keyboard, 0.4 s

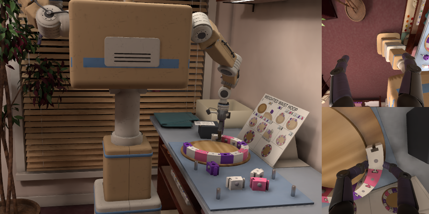R 339 573 1770, -1 100 2, 31 -1 95, 28, tips 0 -22 145, 0 22 146. L -455 101 1563, 0 100 0, 98 0 21, 126, tips 0 75 146, 0 -74 147. Base. Camera 1390, 1 23 97, 100 -4 0

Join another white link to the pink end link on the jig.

R> a1 s1 x15
